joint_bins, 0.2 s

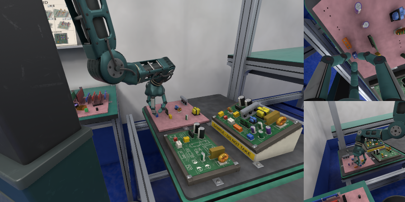R joints 20 1 87 40 -87 90, 388 -36 -8, 0 0 -100, -37 -93 0, 21, tips 0 -19 153, 16 9 152, -16 9 153. Torso joints 828. Base. Camera -208 -304 334, 83 40 -40, 41 -91 -6

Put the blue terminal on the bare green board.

128 128 127 128 127 127 37 128 128 128 128 128 128 128 128 128 128 128 128 128
